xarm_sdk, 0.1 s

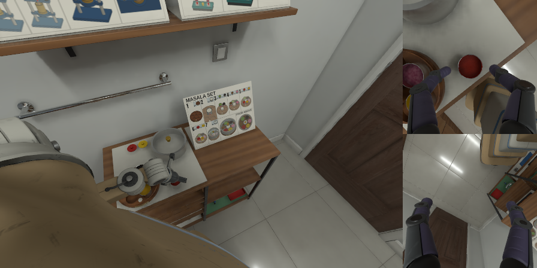R 302 -398 467, 0 0 -100, 0 100 0, 126, tips 0 -74 146, 0 74 147. L 275 321 85, 34 13 -93, 34 -94 -1, 67, tips 0 42 146, 0 -41 146. Base. Head 33 49. Camera 78 42 758, 55 36 -76, 55 -84 0
right.set_servo_cartesian([302.4, -398.4, 467.1, 179.9, -0.1, 180.0])
right.set_gripper_position(850)
right.move_thumb(0.0, -74.4, 146.1)
right.move_index(0.0, 73.6, 146.7)
left.set_servo_cartesian([274.9, 321.2, 85.0, -179.6, -21.2, 19.6])
left.set_gripper_position(452)
left.move_thumb(0.0, 42.3, 145.7)
left.move_index(0.0, -41.4, 146.4)
base.move(0.0, 0.0, 0.0)
head.move(33.3, 49.1)

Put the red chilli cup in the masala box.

right.set_servo_cartesian([302.4, -398.4, 467.1, 180.0, 0.0, 180.0])
left.set_servo_cartesian([274.7, 320.6, 82.6, -179.7, -21.2, 19.7])
left.move_thumb(0.0, 42.4, 145.7)
left.move_index(0.0, -41.7, 146.4)
base.move(0.1, -0.1, 0.0)
head.move(33.2, 49.1)
